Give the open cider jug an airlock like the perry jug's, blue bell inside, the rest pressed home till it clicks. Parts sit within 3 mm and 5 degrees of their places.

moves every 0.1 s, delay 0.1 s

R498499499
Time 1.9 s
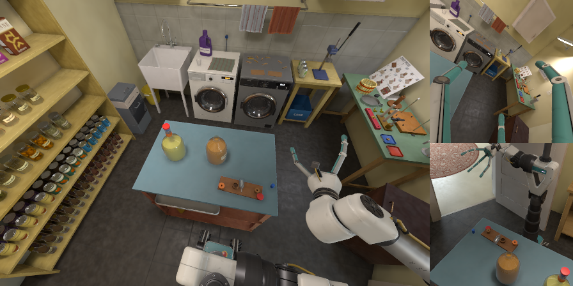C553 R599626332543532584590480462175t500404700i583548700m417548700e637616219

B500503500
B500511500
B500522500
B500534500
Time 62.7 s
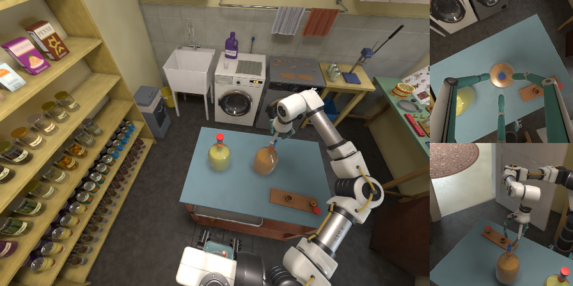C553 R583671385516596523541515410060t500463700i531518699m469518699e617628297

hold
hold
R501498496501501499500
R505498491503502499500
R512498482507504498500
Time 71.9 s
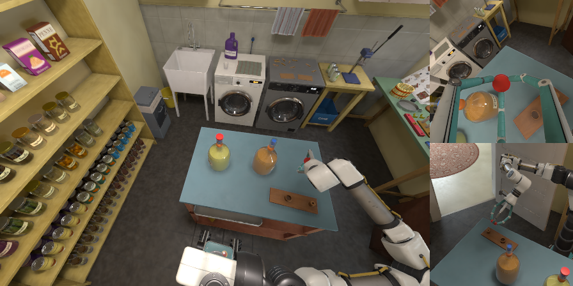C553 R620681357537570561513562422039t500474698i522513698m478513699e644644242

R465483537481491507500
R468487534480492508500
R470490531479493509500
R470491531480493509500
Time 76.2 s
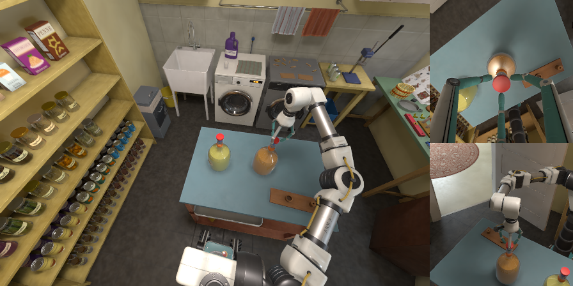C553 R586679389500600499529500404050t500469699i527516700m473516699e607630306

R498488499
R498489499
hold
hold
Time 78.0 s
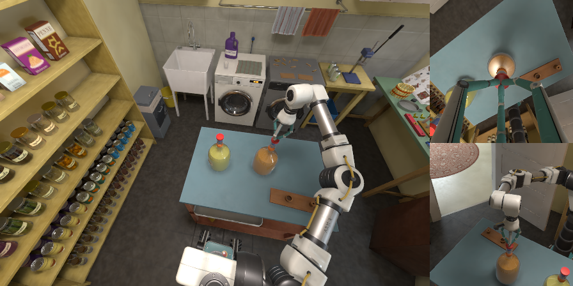C553 R586675389500600499529499404010t500487699i509505698m490505698e606628306

hold
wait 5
R499501498
R499503498
R499505499
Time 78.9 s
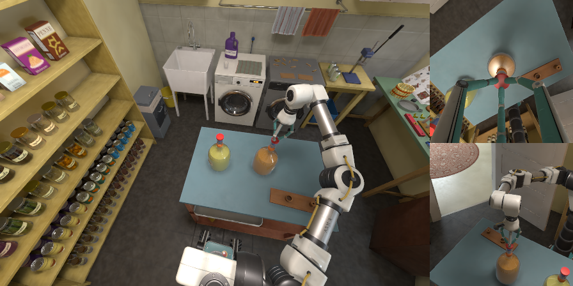C553 R586676389500600499529499404016t500485699i513507699m488507700e606629306

R498506499
R498507499
R498509499
R499511499
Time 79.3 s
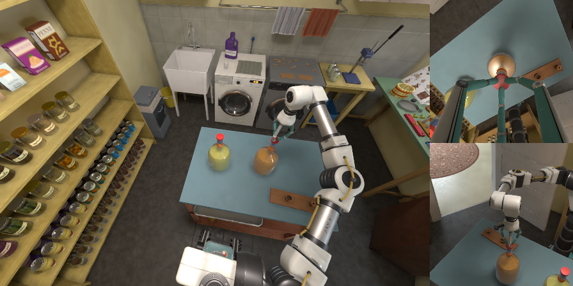C553 R586677389500600500529500404016t500485699i513507699m488507699e607629307

hold
Rm499500501
hold
Rm498500501
hold
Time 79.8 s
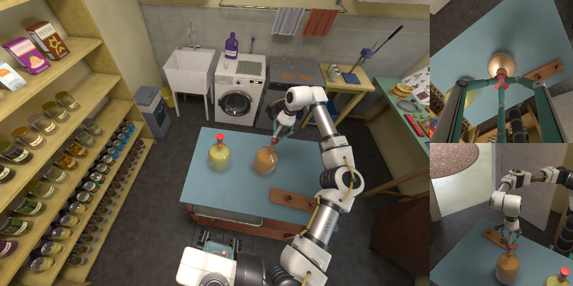C553 R586677390500600500529501404016t500485699i513507699m488507699e608630307

Rm498501501
Ri500501502
R499509500
R499505500t500499501
R498501500
R498497500m497501502
R498493499
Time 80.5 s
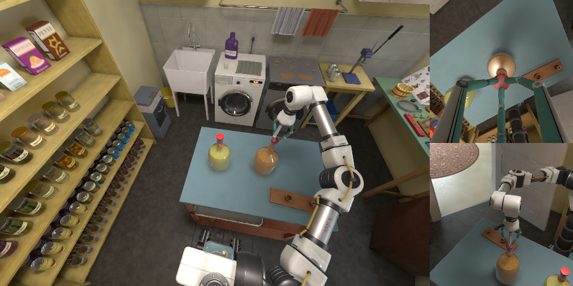C553 R586677390500600500529500404017t500485700i513507700m487508699e607630307

R498493499
Rm501499500
R498496498i500499499m502499499
Rt500501500
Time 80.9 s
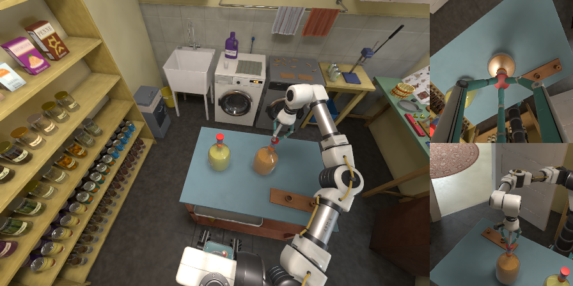C553 R586675389500600499529499404018t500485700i513508701m486508701e606629306

hold
hold
R499494499t500495500i504502500m496502500
R499489498501500500500t500490500i509505500m492505500
R500487494504501501500t500485500i513508500m487508500
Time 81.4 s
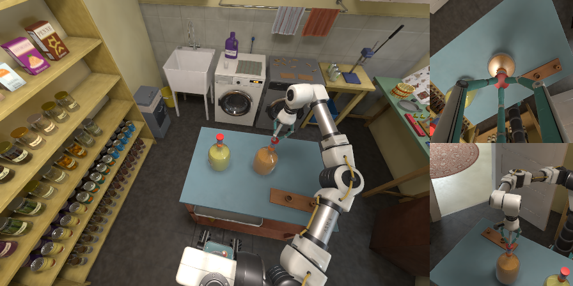C553 R586675389500600499529500404021t500483700i515508700m485508700e606628306

R501488487509501501500t500483500i515509500m485509500
R503493480515501502500t500486500i512507500m487507500
R504497474519502503500t500492499
R504501471521502504500
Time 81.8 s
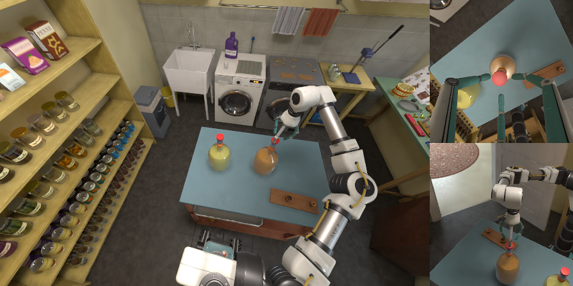C554 R587671386499599511528511405060t500463700i531518700m468518700e614628300

R504502470522502505500
R503502471522502505500
R503503471522502504500
R503504471522502504500e535520435
